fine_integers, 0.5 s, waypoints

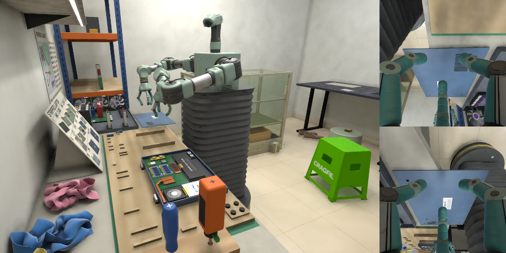R 377 -391 77, -1 25 -97, -88 46 12, 60, tips 0 -38 147, 33 19 147, -33 19 147. L 365 -51 90, 0 -24 -97, 87 48 -12, 59, tips 0 38 146, 32 -19 147, -32 -19 147. Base. Camera 711 1229 467, -37 -87 -33, -92 39 0
37700,-39063,7696,-15431,25748,3265,5951,0,-3796,14680,3273,1887,14692,-3250,1874,14663,36531,-5123,9023,15113,25965,-3136,5911,0,3766,14621,3238,-1881,14662,-3247,-1885,14654,0,0,0

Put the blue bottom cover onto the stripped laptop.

38069,-39213,1588,-15277,25543,3462,5937,0,-3762,14675,3276,1899,14686,-3257,1886,14657,37156,-7059,1889,14638,26006,-3103,5968,0,3791,14626,3338,-1887,14647,-3279,-1896,14660,-3,-18,0
